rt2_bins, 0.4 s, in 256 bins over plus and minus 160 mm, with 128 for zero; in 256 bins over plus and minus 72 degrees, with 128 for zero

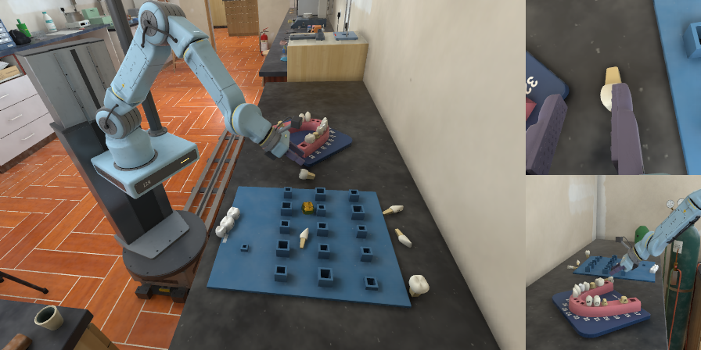R 706 172 67, 69 37 -62, 51 -86 6, 38. Camera 1017 -368 491, -51 61 -61, 79 61 -6

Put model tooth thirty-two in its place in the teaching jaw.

0 129 120 125 128 128 125 119
